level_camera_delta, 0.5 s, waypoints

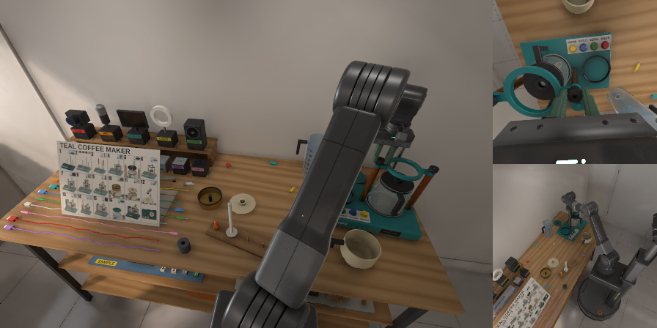R 469 517 641, 0 100 0, -96 0 26, 27. Base. Camera 780, 0 64 77, 100 0 0

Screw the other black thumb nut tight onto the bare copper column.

R500499501500510500515 B500500500
